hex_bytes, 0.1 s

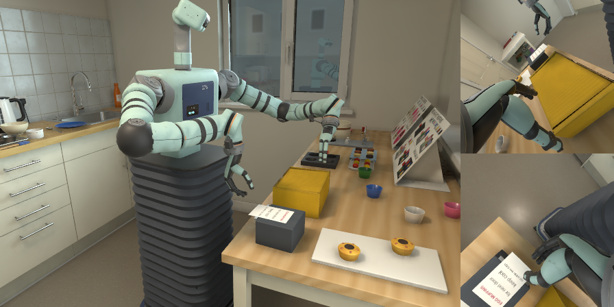R 41 380 877, 63 69 -35, -61 72 34, 24, tips 12 21 104, 18 58 105, 3 58 105. L 341 363 1135, 0 100 0, 36 0 93, 81, tips 13 10 103, 18 -87 105, 3 -90 105. Base. Camera 515, -1 29 96, 100 2 0

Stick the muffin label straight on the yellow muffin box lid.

7F8828836800800800B1B80080080080080080080080080080080080080080080000F7F87CE80F80181680A800800800800800800
